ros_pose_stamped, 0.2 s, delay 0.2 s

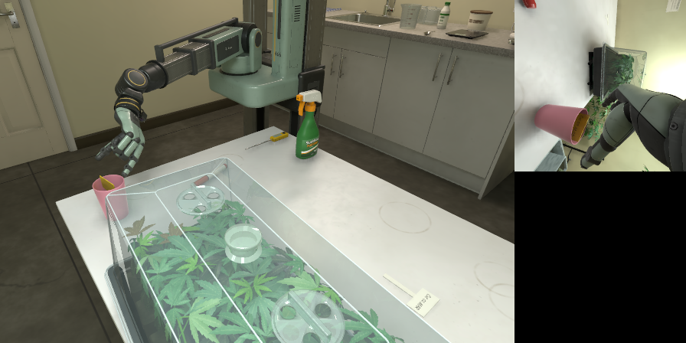R 715 390 144, 80 16 -58, -21 98 -2, 69, tips 16 -10 123, 15 103 124, 6 43 74, -10 40 66. Camera 886 1164 566, -53 -66 -53, -78 63 0
pose: {position: {x: 0.7152, y: 0.3897, z: 0.1444}, orientation: {x: -0.100, y: 0.884, z: 0.041, w: 0.455}}
gripper: {position: 0.0687}
thumb: {thumb_x: 0.0160, thumb_y: -0.0104, thumb_z: 0.1234}
index: {index_x: 0.0154, index_y: 0.1030, index_z: 0.1243}
middle: {middle_x: 0.0062, middle_y: 0.0434, middle_z: 0.0738}
ring: {ring_x: -0.0099, ring_y: 0.0400, ring_z: 0.0658}

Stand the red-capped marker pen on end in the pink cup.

pose: {position: {x: 0.7082, y: 0.3904, z: 0.1423}, orientation: {x: -0.099, y: 0.890, z: 0.042, w: 0.443}}
gripper: {position: 0.0678}
thumb: {thumb_x: 0.0155, thumb_y: -0.0088, thumb_z: 0.1242}
index: {index_x: 0.0150, index_y: 0.1011, index_z: 0.1252}
middle: {middle_x: 0.0062, middle_y: 0.0435, middle_z: 0.0734}
ring: {ring_x: -0.0099, ring_y: 0.0400, ring_z: 0.0659}
